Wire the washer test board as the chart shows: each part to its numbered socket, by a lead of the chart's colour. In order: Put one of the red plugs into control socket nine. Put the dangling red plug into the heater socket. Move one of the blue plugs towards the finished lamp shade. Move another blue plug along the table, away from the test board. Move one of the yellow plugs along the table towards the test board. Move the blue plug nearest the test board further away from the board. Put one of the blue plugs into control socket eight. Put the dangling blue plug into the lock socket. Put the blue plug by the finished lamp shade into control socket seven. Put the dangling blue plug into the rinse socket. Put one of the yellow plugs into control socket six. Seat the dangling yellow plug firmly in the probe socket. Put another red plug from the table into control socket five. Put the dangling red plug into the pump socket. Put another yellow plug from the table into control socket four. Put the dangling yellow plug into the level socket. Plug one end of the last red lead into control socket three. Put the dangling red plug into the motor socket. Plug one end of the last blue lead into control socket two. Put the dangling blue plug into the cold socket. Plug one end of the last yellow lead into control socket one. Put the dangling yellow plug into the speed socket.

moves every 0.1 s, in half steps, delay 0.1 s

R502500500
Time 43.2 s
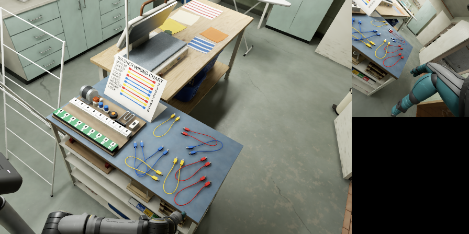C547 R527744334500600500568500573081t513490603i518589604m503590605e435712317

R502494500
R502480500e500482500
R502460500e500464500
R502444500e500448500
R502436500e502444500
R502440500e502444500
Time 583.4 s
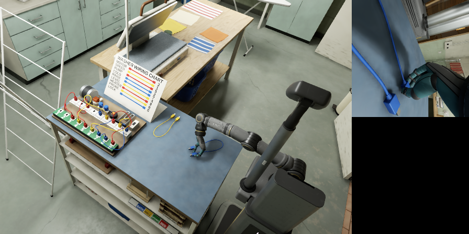C547 R567808463458588476549500413012t513528605i518552605m503552605e631749447

R504484501t501518493
R504466503500502502500
R507440505495506505500t501516495i499490497
R512420511488512508500t501513496i499492497m501495498
R520402520475524515500
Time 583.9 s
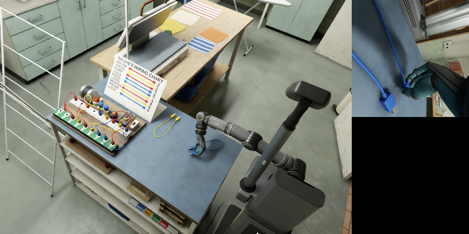C547 R567804464457587476548500412012t513528605i518552606m503552605e631746447

R527388528463534521500
R534376533455542530500m500495498
R538370534450546535500
R541368532450548539500t501515495
R541366530449548541500
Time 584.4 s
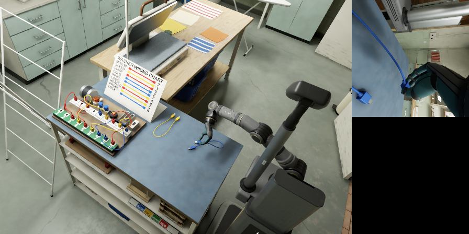C547 R571782468438573469528484405012t513527605i518552605m504552605e640731450

R541366530451548543500t502516494i499490497m500494498
R541366530450548545500t502518493i499489496
R543368531452546548500t502519493m500493497e563438482
R545368531452546550500i499488496e560444477
R547370532453546552500e556450472
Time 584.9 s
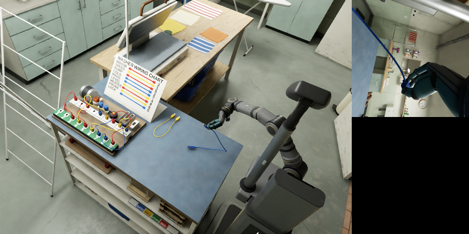C547 R578754475411539476505456410012t513528604i518552605m503552605e655715449

R549370532455544552500
R555372533457544555500
R559374534457542555500
R563376533456542557500
R567378533458540559500
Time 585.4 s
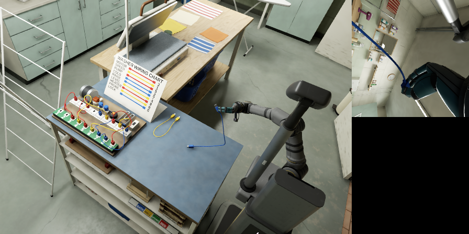C547 R588726482400500500500431428012t513528604i517552605m503552605e666706442

R573382533459540561500
R577386533461538562500
R582392530463536562500
R582400528466532559500
R571416520470526549500
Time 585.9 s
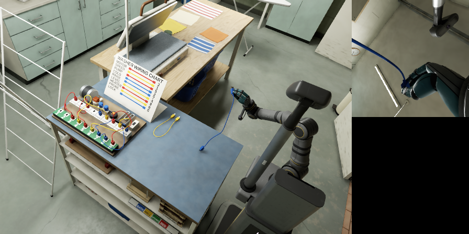C547 R602702490412465531515416448012t513528604i517552605m503552605e675700433

R558434515476520540500
R541456510484514528500
R527472507490510518500t500515495i500490497m500494498
R516484503t500513496i500492497m500495498
R508490502497502506500
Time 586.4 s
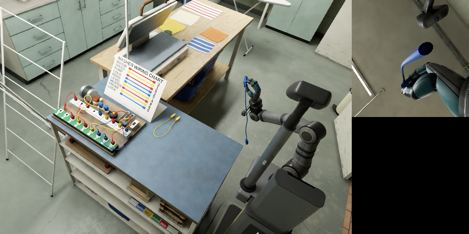C547 R614688494429450549531415458012t513528604i517552605m503552605e680698427

hold
Ri500492498
hold
hold
hold
